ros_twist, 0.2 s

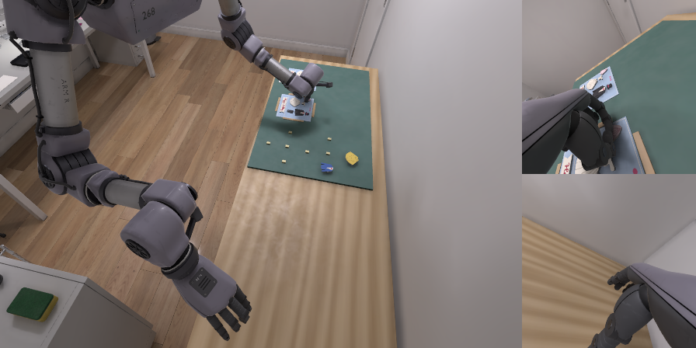R 487 -385 1039, 0 0 -100, 100 0 0, 96, tips 15 -12 123, 26 105 124, 5 106 125, -16 106 122, -40 102 103. L 247 541 831, 0 1 -100, 52 -85 0, 0, tips 15 -40 107, 21 -49 108, 5 -45 65, -12 -42 58, -28 -40 52. Base. Camera 627 -488 1654, -31 53 -79, 84 53 3

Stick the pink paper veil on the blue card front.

right_twist: {linear: {x: 0.000, y: 0.000, z: 0.000}, angular: {x: 0.00, y: 0.00, z: 0.00}}
right_gripper: {position: 0.096}
right_thumb: {thumb_x: 0.000, thumb_y: 0.000, thumb_z: 0.000}
right_index: {index_x: 0.000, index_y: 0.000, index_z: 0.000}
right_middle: {middle_x: 0.000, middle_y: 0.000, middle_z: 0.000}
right_ring: {ring_x: 0.000, ring_y: 0.000, ring_z: 0.000}
right_little: {little_x: 0.000, little_y: 0.000, little_z: 0.000}
left_twist: {linear: {x: 0.005, y: 0.001, z: 0.005}, angular: {x: 0.00, y: 0.00, z: 0.00}}
left_gripper: {position: 0.000}
left_thumb: {thumb_x: 0.000, thumb_y: 0.000, thumb_z: 0.000}
left_index: {index_x: 0.000, index_y: 0.000, index_z: 0.000}
left_middle: {middle_x: 0.000, middle_y: 0.000, middle_z: 0.000}
left_ring: {ring_x: 0.000, ring_y: 0.000, ring_z: 0.000}
left_little: {little_x: 0.000, little_y: 0.000, little_z: 0.000}
cmd_vel: {linear: {x: 0.000, y: 0.000}, angular: {z: 0.00}}
